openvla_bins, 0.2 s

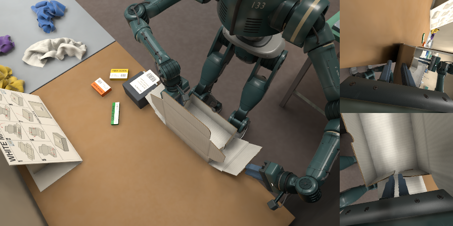R 39 -30 1073, 19 58 79, -71 64 -30, 11. L 278 202 927, -63 -12 77, -46 -74 -49, 26. Base. Camera 1001, -7 -48 -88

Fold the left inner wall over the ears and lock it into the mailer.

128 129 129 128 128 128 29 126 124 123 125 131 128 86 128 128 128
